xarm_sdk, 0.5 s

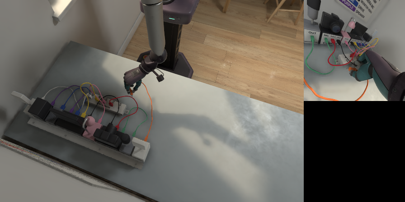R 555 24 864, 24 -11 -96, 67 -70 24, 0, tips 16 36 124, 16 57 127, 7 45 63, -10 43 55, -22 42 51. Base. Camera 969 316 1797, -39 -17 -90, -37 93 -1
arm.set_servo_cartesian([555.3, 24.0, 864.4, 165.8, -5.6, 45.1])
arm.set_gripper_position(1)
arm.move_thumb(15.8, 35.7, 124.1)
arm.move_index(16.4, 57.1, 126.5)
arm.move_middle(6.7, 44.6, 62.9)
arm.move_ring(-10.0, 43.4, 55.3)
arm.move_little(-21.8, 41.9, 50.6)
base.move(0.0, 0.0, 0.0)

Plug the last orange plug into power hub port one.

arm.set_servo_cartesian([571.9, 13.6, 883.8, 164.8, 13.7, 88.2])
arm.set_gripper_position(0)
arm.move_thumb(19.3, 64.4, 111.3)
arm.move_index(21.4, 28.3, 112.2)
arm.move_middle(6.6, 44.6, 62.9)
arm.move_ring(-10.2, 43.7, 55.1)
arm.move_little(-21.4, 41.9, 50.6)
base.move(0.2, 0.1, 0.0)
